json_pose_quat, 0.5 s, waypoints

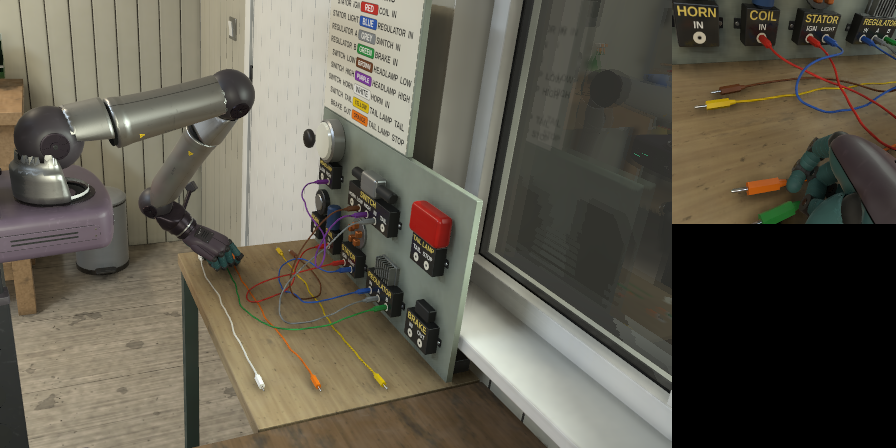R 452 149 -2, 37 24 -90, 63 -78 5, 18, tips 17 24 106, 17 70 107, 6 44 74, -10 41 66, -22 39 59. Base. Camera -85 -1220 742, 49 78 -39, 86 -50 7
{"arm": {"position": [0.452, 0.149, -0.002], "rotation": [0.051, -0.917, -0.330, -0.220], "gripper": 0.018, "thumb": [0.017, 0.024, 0.106], "index": [0.017, 0.070, 0.107], "middle": [0.006, 0.044, 0.074], "ring": [-0.010, 0.041, 0.066], "little": [-0.022, 0.039, 0.059]}, "base": [0.000, 0.000, 0.000]}

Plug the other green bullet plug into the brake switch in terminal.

{"arm": {"position": [0.452, 0.149, -0.004], "gripper": 0.012, "thumb": [0.017, 0.028, 0.106], "index": [0.018, 0.065, 0.107], "ring": [-0.010, 0.041, 0.065], "little": [-0.021, 0.039, 0.059]}}
